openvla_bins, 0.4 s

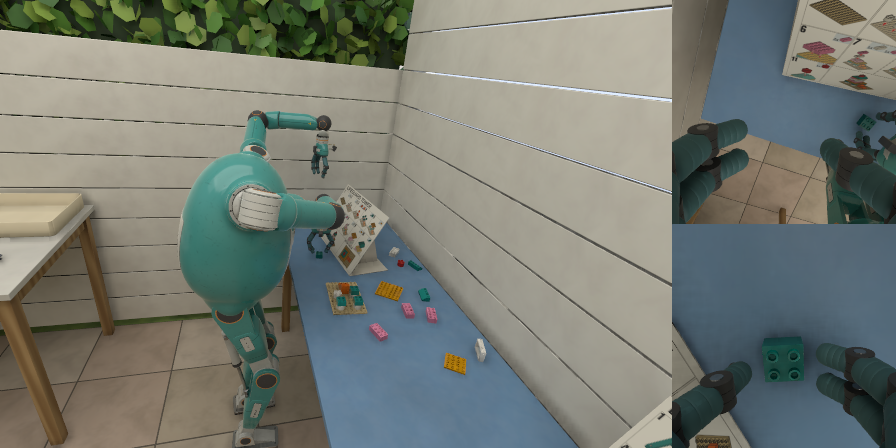R -75 116 1590, -9 90 43, -99 -7 -8, 45, tips 0 -31 146, 12 30 147, -12 30 146. L -79 -248 1680, -10 90 42, 52 41 -75, 50, tips 0 34 145, 12 -33 146, -12 -33 146. Base. Camera 827, 9 -90 -42

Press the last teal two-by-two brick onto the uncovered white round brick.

127 138 133 128 128 128 62 128 135 128 128 122 128 128 123 128 128 128 128 128 128 128 101 128 128 128 128 128 128 128 128 128 128 128 128
